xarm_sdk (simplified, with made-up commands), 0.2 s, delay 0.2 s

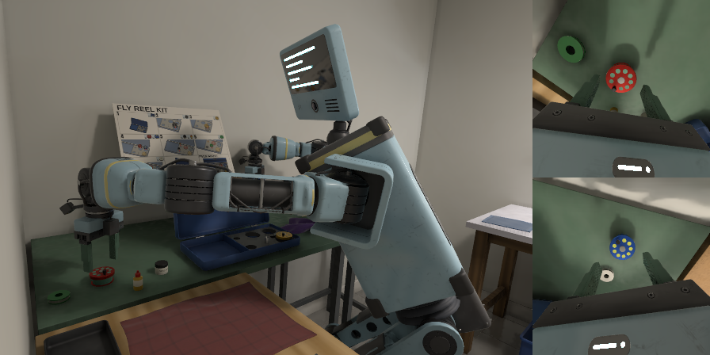R 574 -376 99, -1 -1 -100, -9 -100 1, 73. L 644 413 59, 0 1 -100, 8 -100 -1, 72. Base. Camera -18 959 432, 36 -91 -18, -92 -38 5
right.set_servo_cartesian([573.9, -376.2, 98.9, 179.7, 0.4, -5.0])
right.set_gripper_position(564)
left.set_servo_cartesian([644.0, 412.7, 58.7, -179.2, 0.1, 4.9])
left.set_gripper_position(559)
base.move(0.0, 0.0, 0.0)

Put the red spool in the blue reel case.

right.set_servo_cartesian([573.9, -376.3, 98.9, 179.7, 0.4, -5.0])
left.set_servo_cartesian([643.7, 412.0, 31.9, -179.2, 0.0, 4.9])
base.move(-0.1, -0.2, 0.0)
